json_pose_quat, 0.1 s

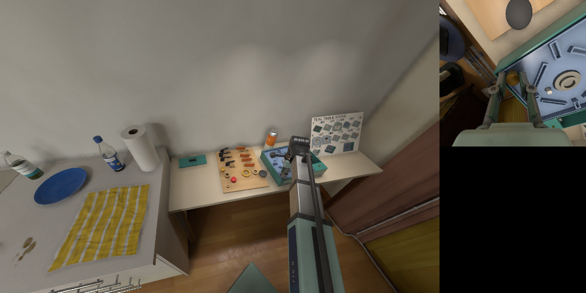R 614 347 95, -1 -1 -100, 86 51 -1, 26. Base. Camera 10 231 789, 48 53 -70, 74 -67 0
{"arm": {"position": [0.614, 0.347, 0.095], "rotation": [0.001, 0.497, 0.868, -0.006], "gripper": 0.026}, "base": [0.000, 0.000, 0.000]}

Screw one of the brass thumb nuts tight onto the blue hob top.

{"arm": {"rotation": [0.003, 0.723, 0.691, -0.005], "gripper": 0.022}}
